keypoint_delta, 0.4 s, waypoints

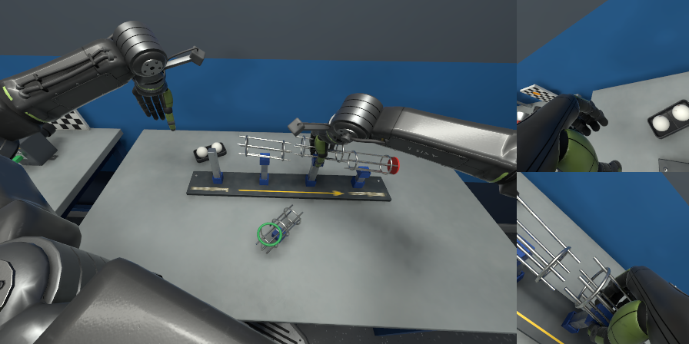R 164 401 405, 5 100 -1, -3 1 100, 23, tips 16 25 124, 21 64 126, 4 63 125, -12 57 121, -28 64 109. L -245 324 473, -2 100 -5, 51 -4 -86, 51, tips 15 -14 124, 22 -79 126, 4 -80 126, -13 -79 121, -27 -82 109. Base. Camera 1386, 0 75 66, 100 0 0

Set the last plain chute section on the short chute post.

R501507505498501518498500488t499518495i499487496m500496498r500500500l501499500 L500500500502500496497500504t500500500i500499500m500499500r500500500l499501500 B500500500
